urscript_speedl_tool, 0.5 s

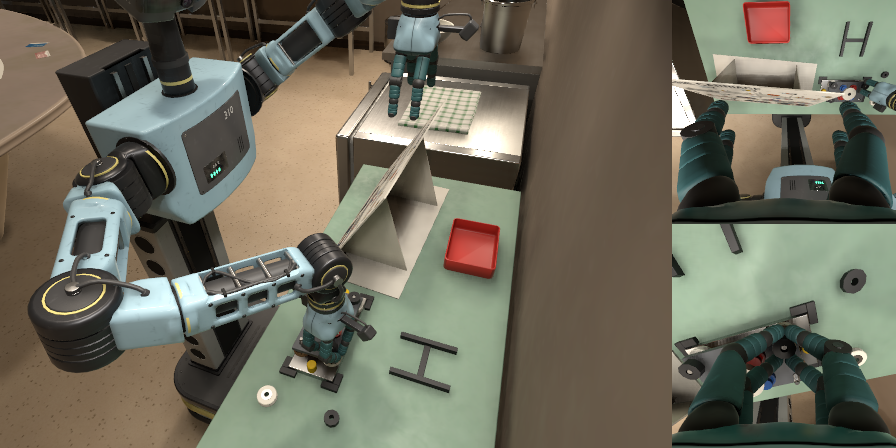R -40 668 417, 0 100 0, -61 0 -79, 0, tips 19 -7 131, 19 9 131, -19 8 131, -19 -9 131. L 121 328 704, 0 100 0, -37 0 -93, 112, tips 19 66 131, 19 -66 131, -19 -66 131, -19 66 131. Base. Camera 729, -3 67 75, 100 5 0

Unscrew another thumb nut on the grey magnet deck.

speedl(in_tool([0.001, 0.000, -0.001, 0.01, 0.00, -2.14]), a=5) # right
rq_move(255) # right
set_thumb([0.000, 0.029, -0.015]) # right
set_index([0.000, -0.040, -0.022]) # right
set_middle([0.000, -0.041, -0.023]) # right
set_ring([0.000, 0.041, -0.022]) # right
speedl(in_tool([0.000, 0.000, 0.000, 0.00, 0.00, 0.00]), a=5) # left
rq_move(0) # left
set_thumb([0.000, 0.000, 0.000]) # left
set_index([0.000, 0.000, 0.000]) # left
set_middle([0.000, 0.000, 0.000]) # left
set_ring([0.000, 0.000, 0.000]) # left
set_base([0.000, 0.000, 0.000])
